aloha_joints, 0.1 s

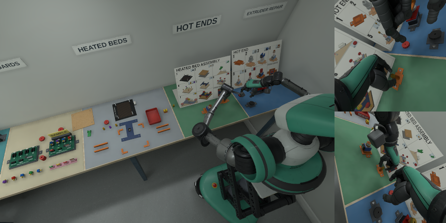R joints 46 53 -37 120 64 -74 9, 470 -146 127, 0 0 -100, 77 64 1, 29, tips 15 16 125, 15 77 125, 6 44 74, -10 40 66, -22 39 59. L joints 58 18 -58 87 46 -68 11, 543 -47 49, 0 1 -100, -72 70 0, 12, tips 15 -28 124, 15 -66 126, 7 -43 74, -10 -40 66, -21 -39 60. Torso joints 275. Base. Camera -86 590 1061, 54 -15 -83, -31 -95 -3
[1.019, 0.312, -1.018, 1.527, 0.804, -1.180, 0.194, 0.12, 0.015, -0.028, 0.124, 0.015, -0.066, 0.126, 0.007, -0.043, 0.074, -0.010, -0.040, 0.066, -0.021, -0.039, 0.060, 0.796, 0.925, -0.645, 2.092, 1.111, -1.296, 0.164, 0.30, 0.015, 0.016, 0.125, 0.015, 0.077, 0.125, 0.006, 0.044, 0.074, -0.010, 0.040, 0.066, -0.022, 0.039, 0.059, 0.275, 0.000, 0.000, 0.000]

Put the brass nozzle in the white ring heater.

[1.018, 0.312, -1.018, 1.525, 0.804, -1.178, 0.192, 0.05, 0.015, -0.032, 0.124, 0.016, -0.060, 0.126, 0.006, -0.043, 0.074, -0.010, -0.040, 0.066, -0.021, -0.039, 0.060, 0.796, 0.925, -0.646, 2.092, 1.111, -1.296, 0.164, 0.30, 0.015, 0.016, 0.125, 0.014, 0.077, 0.125, 0.007, 0.043, 0.074, -0.010, 0.040, 0.066, -0.022, 0.040, 0.058, 0.275, 0.000, 0.000, 0.000]
